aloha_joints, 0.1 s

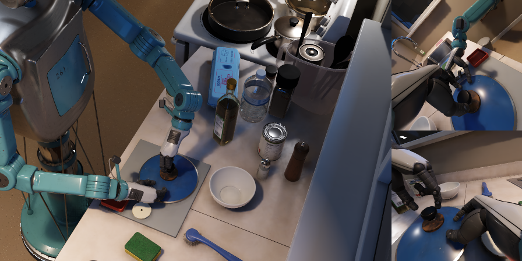R joints 3 17 -9 98 46 -41 30, 479 -144 40, 17 76 -62, 98 -22 0, 15, tips 16 25 124, 15 67 126, 6 44 74. L joints 61 -2 -59 55 74 -69 -50, 490 -82 98, -1 0 -100, 2 100 0, 30, tips 15 -16 124, 15 -78 125, 6 -43 74. Torso joints 444. Camera 814 -1000 1448, -16 61 -77, 94 33 6
[1.057, -0.027, -1.023, 0.957, 1.288, -1.196, -0.869, 0.31, 0.015, -0.016, 0.124, 0.015, -0.078, 0.125, 0.006, -0.043, 0.074, 0.051, 0.298, -0.163, 1.715, 0.808, -0.719, 0.524, 0.16, 0.016, 0.025, 0.124, 0.015, 0.067, 0.126, 0.006, 0.044, 0.074, 0.444]

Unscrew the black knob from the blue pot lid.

[1.099, -0.050, -1.080, 0.861, 1.387, -1.187, -0.985, 0.31, 0.015, -0.016, 0.124, 0.016, -0.078, 0.125, 0.006, -0.044, 0.075, 0.052, 0.295, -0.169, 1.697, 0.806, -0.713, 0.517, 0.16, 0.014, 0.025, 0.125, 0.015, 0.068, 0.126, 0.006, 0.044, 0.075, 0.443]
